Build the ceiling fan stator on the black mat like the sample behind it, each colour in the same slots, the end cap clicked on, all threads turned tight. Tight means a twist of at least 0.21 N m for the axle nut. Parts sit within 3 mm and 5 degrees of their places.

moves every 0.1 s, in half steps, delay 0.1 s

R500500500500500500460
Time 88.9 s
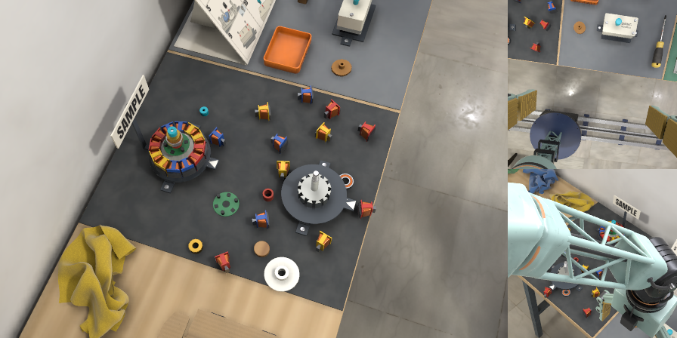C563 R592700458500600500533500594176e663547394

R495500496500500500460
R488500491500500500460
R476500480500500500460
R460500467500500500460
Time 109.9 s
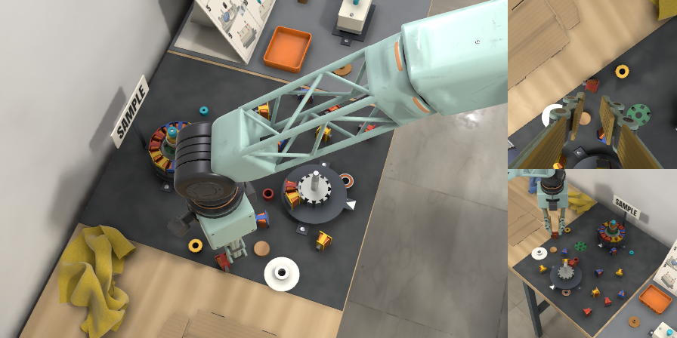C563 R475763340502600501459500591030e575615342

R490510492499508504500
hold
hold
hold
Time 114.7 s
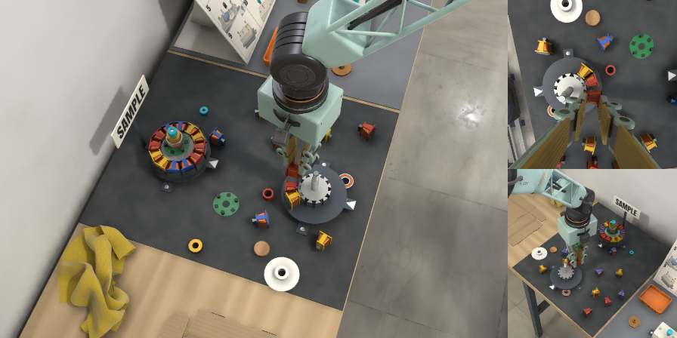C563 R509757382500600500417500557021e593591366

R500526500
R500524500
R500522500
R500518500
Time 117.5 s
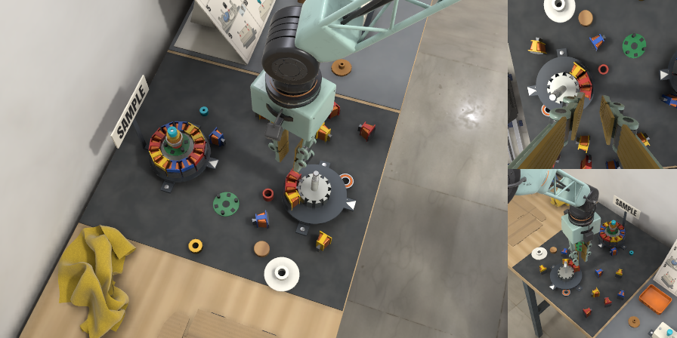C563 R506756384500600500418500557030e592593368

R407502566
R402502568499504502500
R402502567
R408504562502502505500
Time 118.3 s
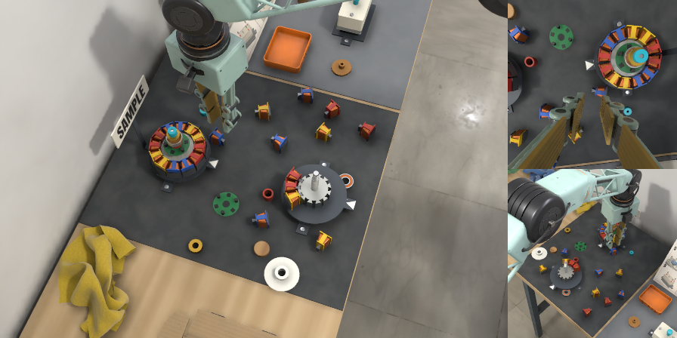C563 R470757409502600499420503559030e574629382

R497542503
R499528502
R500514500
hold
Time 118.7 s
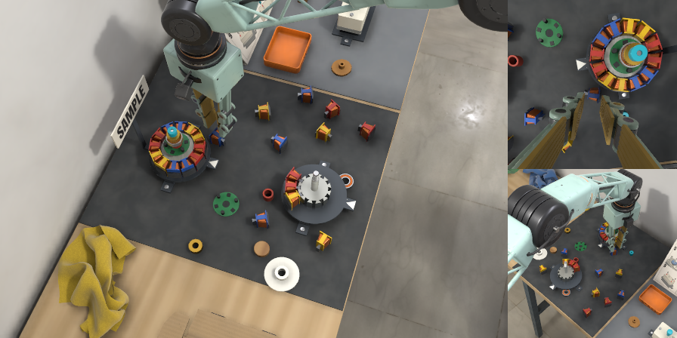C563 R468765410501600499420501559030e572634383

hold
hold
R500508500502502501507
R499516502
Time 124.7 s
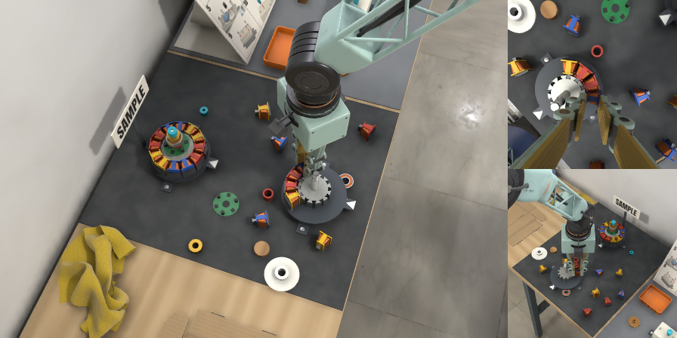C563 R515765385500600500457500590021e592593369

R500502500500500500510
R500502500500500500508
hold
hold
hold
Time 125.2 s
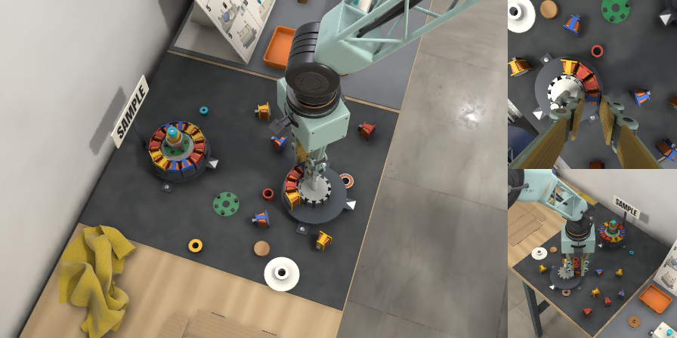C563 R515766385500600500457500590030e592593369

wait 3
R500490500
R500478500
R500462500
R500454500
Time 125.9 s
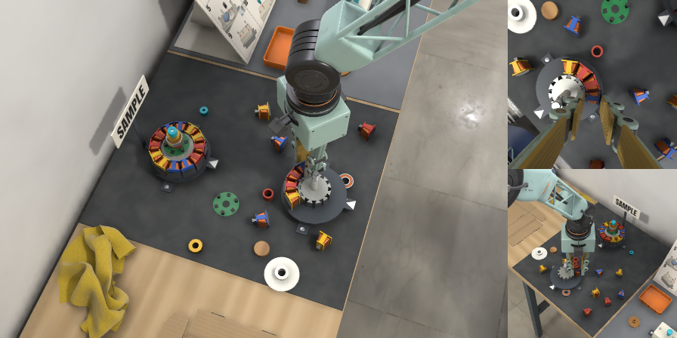C563 R515763385500600500457500590030e593592369

R499464502500502500500
R500480504500506500500
R500494515501518498500
R501498529501534498500
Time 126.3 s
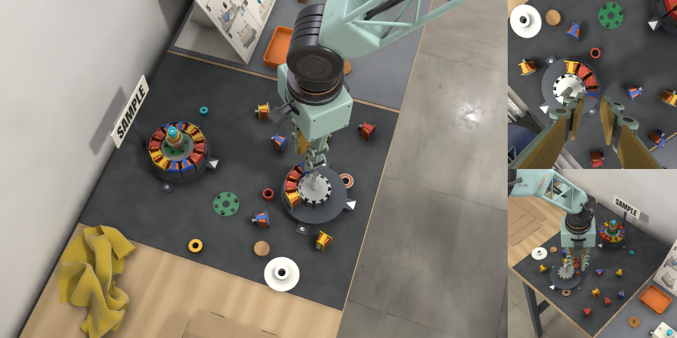C563 R515756386499600500459500591030e597587369

R501502546498552499500
R502502559498568499500
R504500566500578500500
R503500568502580501500
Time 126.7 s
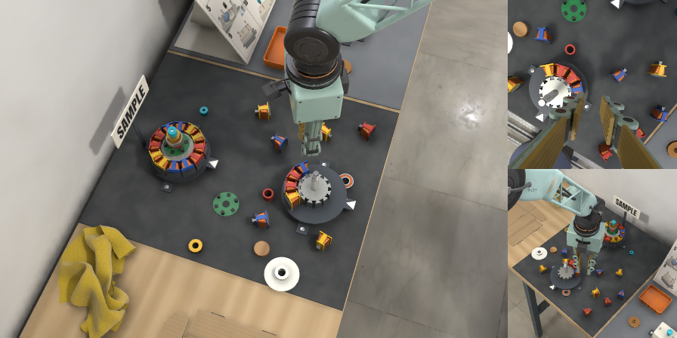C563 R515756395500600500495500600030e597589374

R503500568502580501500
R503500568500580500500
R502500570500580500500
R502502570502580501500
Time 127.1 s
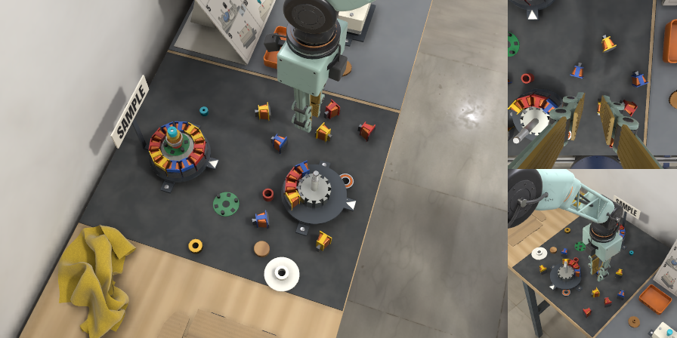C563 R516756409500600499553500585030e598591383

R502506570503582499500
R503512568503580499500
R503530562502572501500
R503544551502560501500
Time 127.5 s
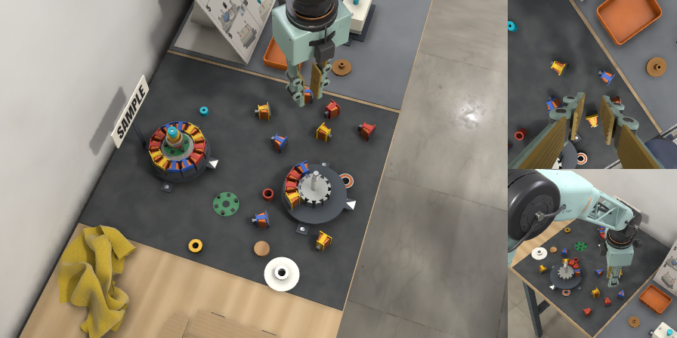C563 R516757424501600499592500539030e598595392

R502540538502542501500
R500528522504526501500
R501512509504512501500
hold
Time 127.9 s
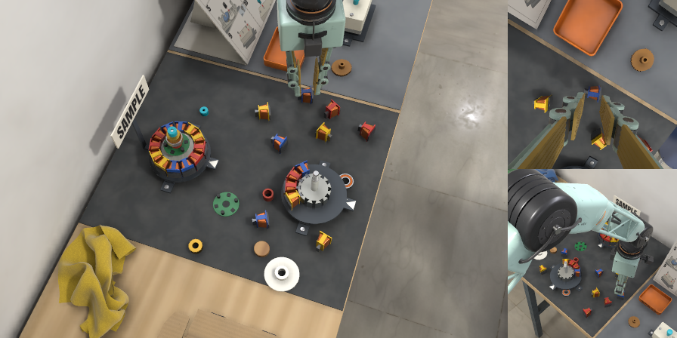C563 R516765433501600499600499505030e596601398

hold
hold
R500508500500498500507
R500516500
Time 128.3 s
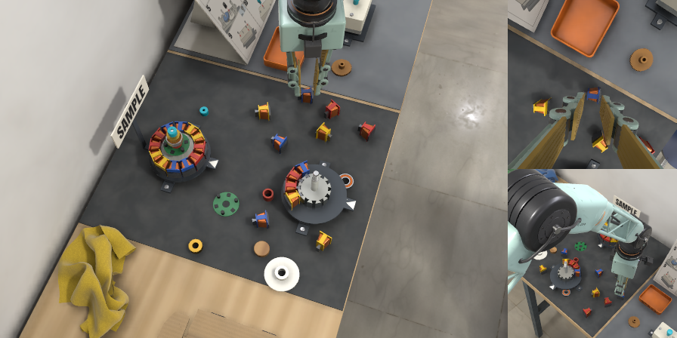C563 R516765433500600500600500503030e596601398

R500524500
R500524500
R502518501
R502512501
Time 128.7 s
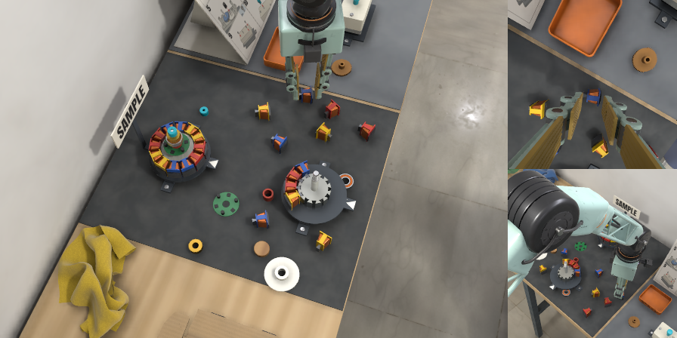C563 R516769433500600500600500504037e594603399

R500504500
hold
hold
hold
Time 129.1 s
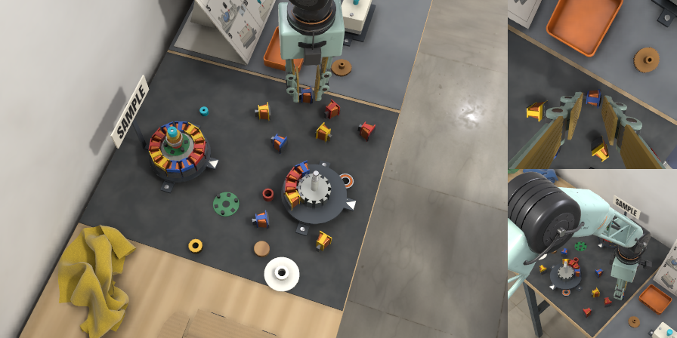C563 R517771433500600500600500504037e594604399

R500500500500500500476
hold
hold
hold
hold
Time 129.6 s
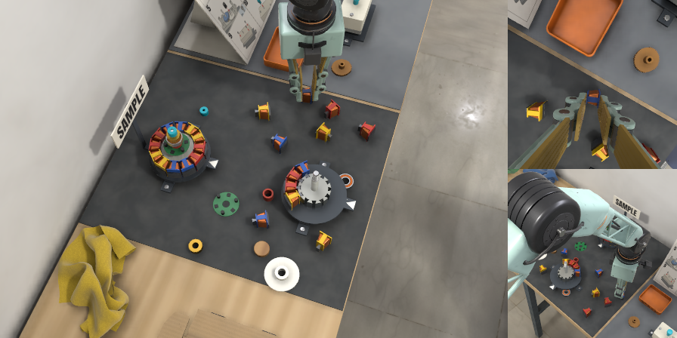C563 R517771433500600500600500504022e594604399

hold
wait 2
R500490500
R501478498500496500500
R501458487500488500500
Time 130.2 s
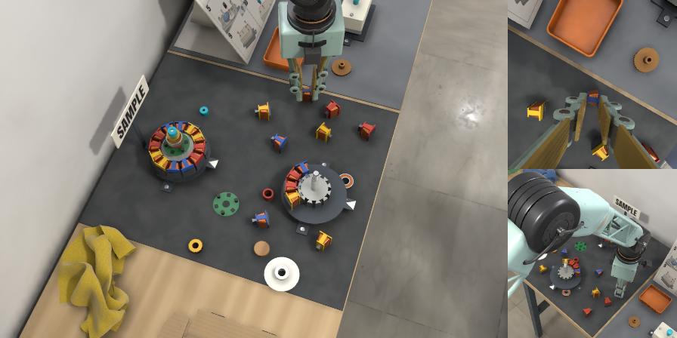C563 R517770433500600500600500504021e594604399

R502446473500478500500
R505440455500462500500
R506444438501448498500
R505462422499436497500
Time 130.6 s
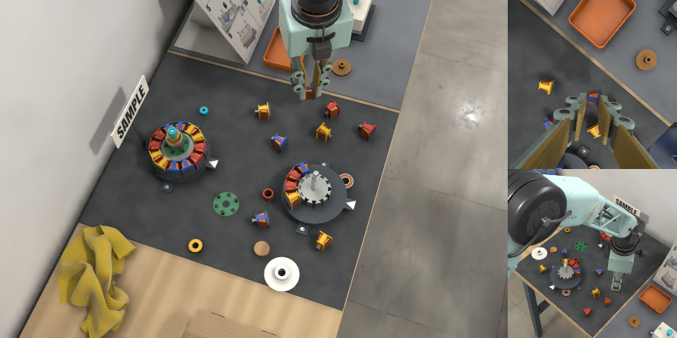C563 R517758426499600501596501527021e598595394

R506480414499428497500
R507494412499424497500
R508498410499424497500
R507500412499424497500
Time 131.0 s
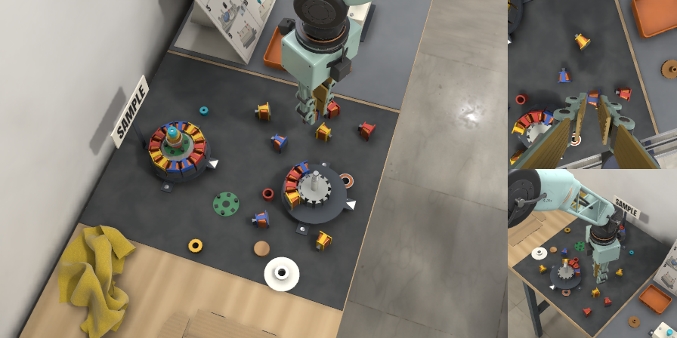C563 R519754408499600501569500573021e600588383

R507500412496426499500
R505500422496434499500
R506500438498446499500
R504500457498462499500
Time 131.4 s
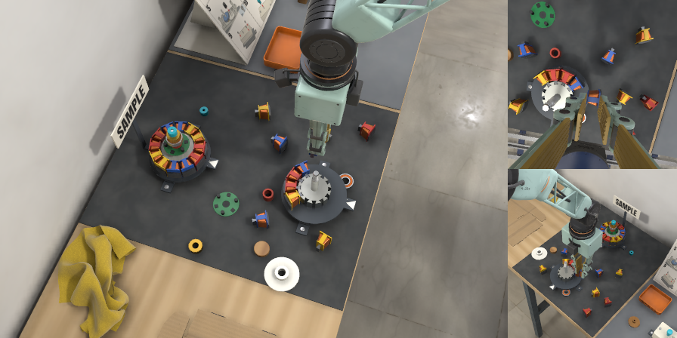C563 R520755392500600501528499596021e600585372

R504500474498478499500
R500500489498490499500
R499500497
R500500500498500499500
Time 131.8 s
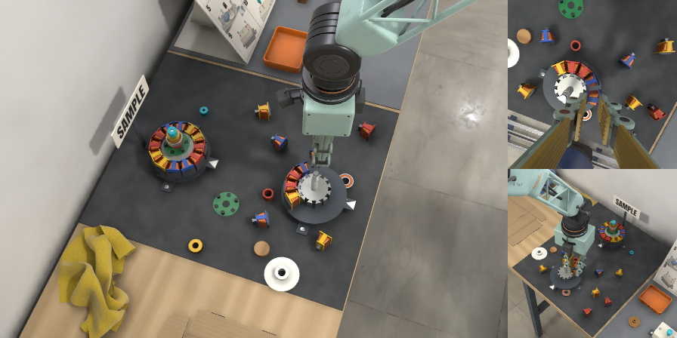C563 R521754385500600501507499600021e600584368

hold
hold
R500506500
R500512500
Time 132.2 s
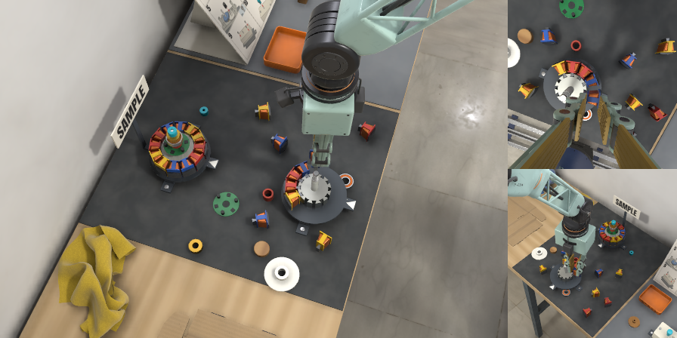C563 R521755385500600500508500600021e600584368

R500518500
R500522500
R500526500
R500526500
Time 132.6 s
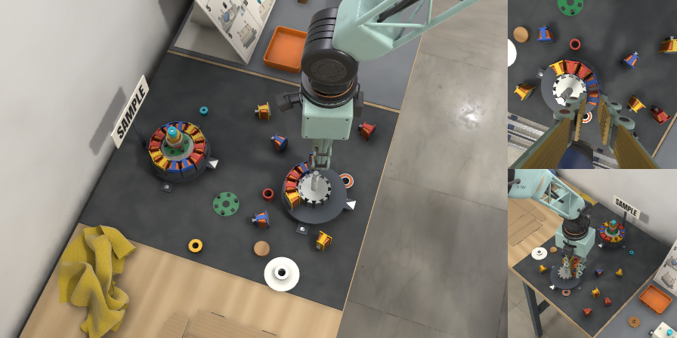C563 R521759385500600500508500600021e598586369

R500524500
R500522500
R500518500
R500512500
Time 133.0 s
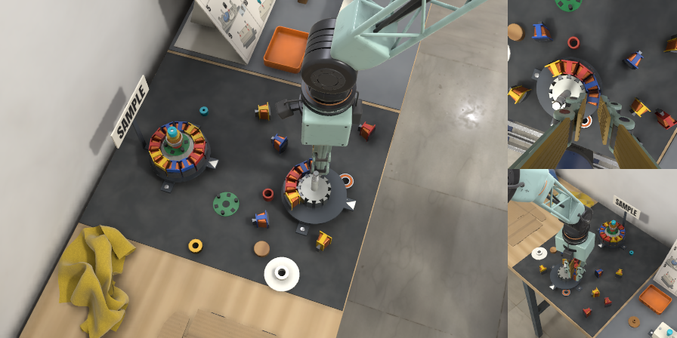C563 R521764385500600500508500600021e596589369

R500508500
R500506500
hold
hold
R500502500500500500510
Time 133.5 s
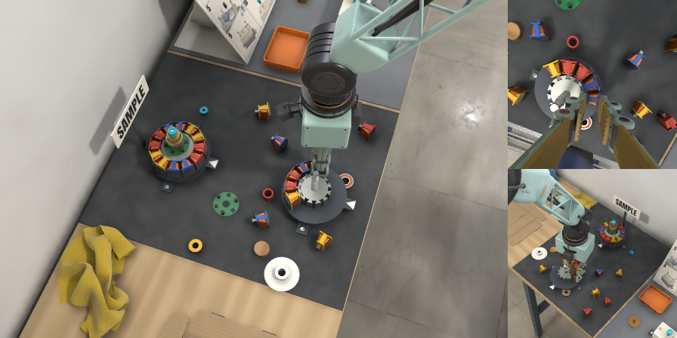C563 R521766385500600500508500600021e595590369

R500502500500500500508
hold
hold
hold
hold
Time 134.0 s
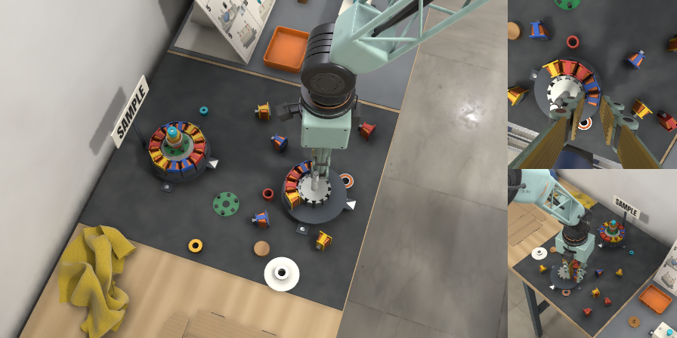C563 R521766385500600500508500600030e595590369

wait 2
R500490500
R500478500
R500460500
R499452502
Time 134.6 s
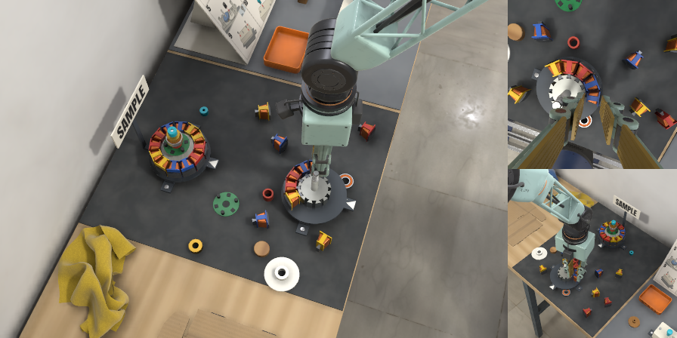C563 R521763385500600500508500600029e596589369

R499462502500498500500
R496482505500494500500
R485496516498480499500
R478498528498464499500
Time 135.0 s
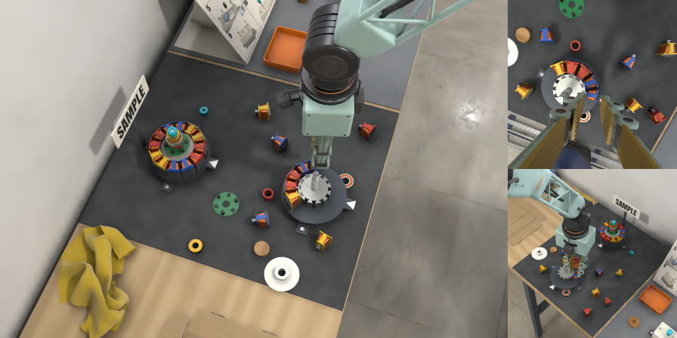C563 R520756386499600500504500600030e599585369

R470500542500446500500
R462500552500432500500
R457502558500426500500
R455502558502426501500
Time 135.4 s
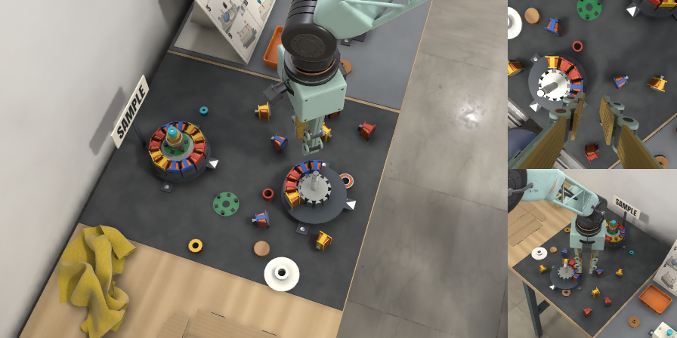C563 R513756396500600499461501592030e596589374

R456502556501426503500
R455500558501424503500
R457504558501424503500
R455506558501426503500
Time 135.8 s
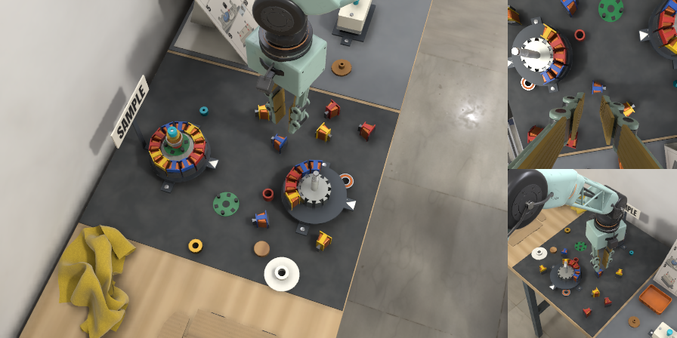C563 R503756408501600499417502556029e592597381

R458516556503428503500
R460534553503432503500
R468544543501444503500
R477542532500462504500
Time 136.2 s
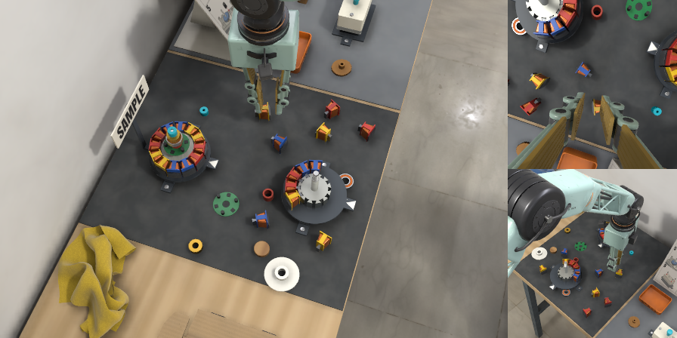C563 R495760419502600499400502507030e587608388

R487526516502478505500
R495510507503490503500
hold
hold
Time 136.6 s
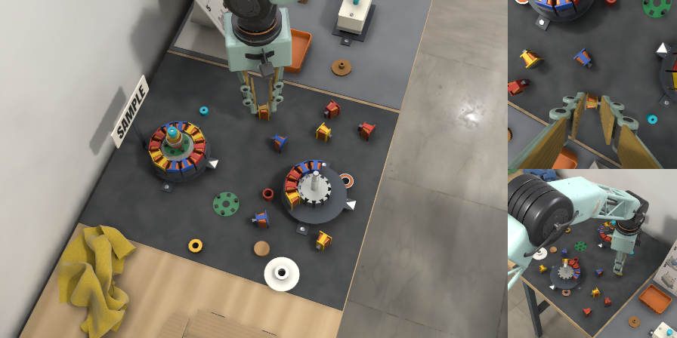C563 R492765423501600499400501492030e584615391

hold
R501508498501500503507
R501516498
R501522498
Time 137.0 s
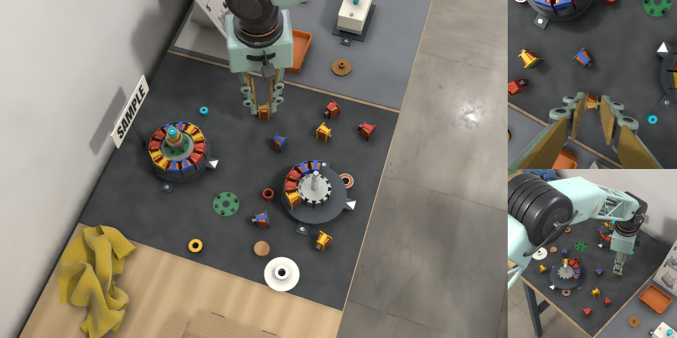C563 R492766423500600500400500492031e584614391

R500524500
R500518500
R500510500
R500504500
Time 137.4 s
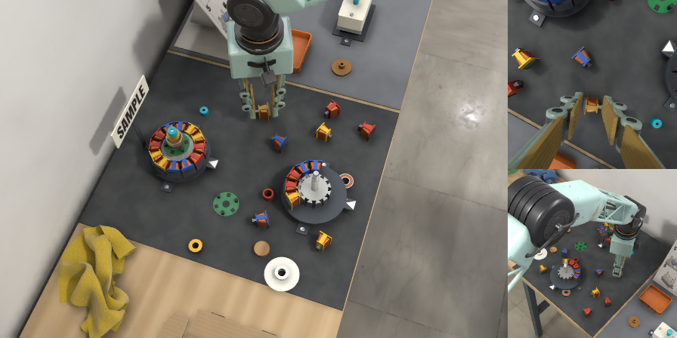C563 R492771423500600500400500492037e583617391

hold
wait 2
R500500500500500500476
hold
hold
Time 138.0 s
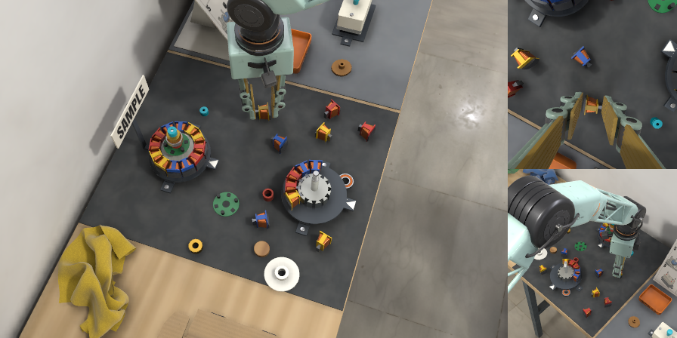C563 R492771423500600500400500492037e583617391

hold
hold
hold
hold
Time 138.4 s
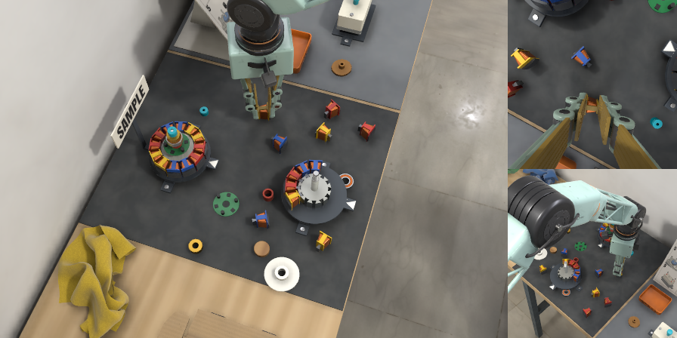C563 R492771423500600500400500492021e583617391

hold
R502490501
R503478497500498500500
R512456486500490500500
R523440470501482498500
R542434450499470497500
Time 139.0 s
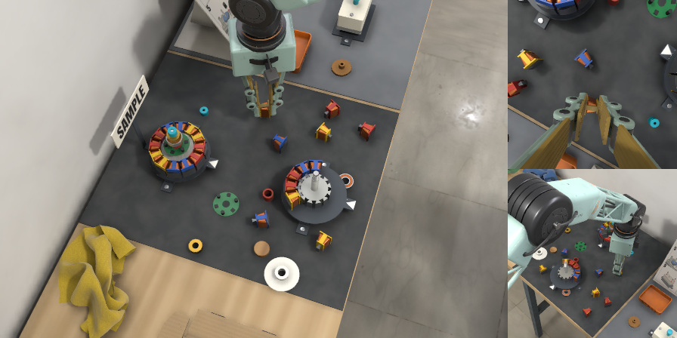C563 R493768422499600500400499491021e585613390

R557444432499458497500
R567464419499450497500
R572480410500446496500
R576494407498444495500
